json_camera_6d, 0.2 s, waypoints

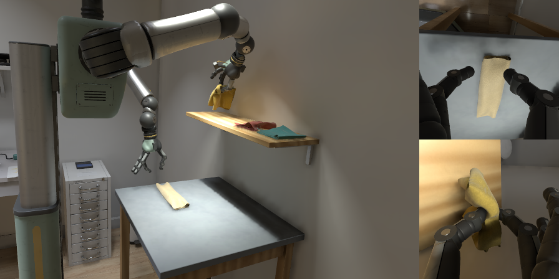R 59 -235 1359, -36 63 69, -33 -78 54, 0, tips 0 -10 145, 23 78 145, 0 8 147, -23 78 145. L -261 137 1431, 10 97 21, 87 -19 45, 40, tips 0 30 145, 23 -100 132, 0 -28 147, -23 -100 131. Base. Camera 560, 7 -97 -22
{"right": {"position": [0.059, -0.235, 1.359], "rotation": [-0.875, 0.036, -0.482, -0.327, -0.778, 0.536], "gripper": 0.000, "thumb": [0.000, -0.010, 0.145], "index": [0.023, 0.078, 0.145], "middle": [0.000, 0.008, 0.147], "ring": [-0.023, 0.078, 0.145]}, "left": {"position": [-0.261, 0.137, 1.431], "rotation": [-0.481, -0.137, 0.866, 0.870, -0.192, 0.453], "gripper": 0.040, "thumb": [0.000, 0.030, 0.145], "index": [0.023, -0.100, 0.132], "middle": [0.000, -0.028, 0.147], "ring": [-0.023, -0.100, 0.131]}, "base": [0.000, 0.000, 0.000]}

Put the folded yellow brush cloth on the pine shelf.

{"right": {"position": [0.081, -0.231, 1.372], "rotation": [-0.877, 0.040, -0.478, -0.328, -0.778, 0.536], "gripper": 0.000, "thumb": [0.000, 0.017, 0.130], "index": [0.023, 0.077, 0.145], "middle": [0.000, -0.032, 0.120], "ring": [-0.023, 0.078, 0.145]}, "left": {"position": [-0.261, 0.137, 1.431], "rotation": [-0.481, -0.137, 0.866, 0.870, -0.192, 0.453], "gripper": 0.040, "thumb": [0.000, 0.030, 0.145], "index": [0.023, -0.103, 0.128], "middle": [0.000, -0.028, 0.147], "ring": [-0.023, -0.103, 0.128]}, "base": [0.000, 0.000, 0.000]}
